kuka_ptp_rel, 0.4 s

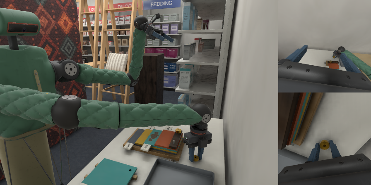R joints 85 -20 -96 35 -90 83 -93, 881 374 16, -1 0 -100, 52 85 -1, 33. L joints 16 71 39 125 -108 90 29, 565 624 513, 88 4 -47, 9 -99 9, 110. Torso joints 638. Camera 1125 -296 530, -61 73 -30, 77 64 -1

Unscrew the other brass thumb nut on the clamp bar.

R: PTP_REL {A1 0.13, A2 -0.03, A3 0.06, A4 -0.07, A5 0.07, A6 0.16, A7 -0.04}
R: GRIP(45.8)
L: PTP_REL {A1 -0.20, A2 -0.06, A3 -0.07, A4 0.05, A5 0.06, A6 0.01, A7 -0.81}
